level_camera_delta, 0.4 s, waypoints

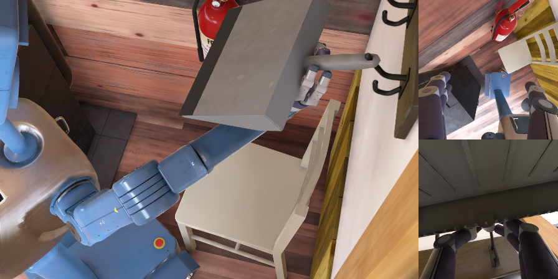R 122 684 473, 23 -94 -25, -29 18 -94, 16, tips 0 -17 145, 12 15 147, -12 17 147. L -345 930 1041, 8 100 6, 65 0 -76, 126, tips 0 75 146, 12 -74 147, -12 -74 147. Camera 2372, -7 89 45, 100 8 0

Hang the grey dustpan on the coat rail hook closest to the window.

R505507492499497503485t500527487i500481493m500470482 L499499500500500500500
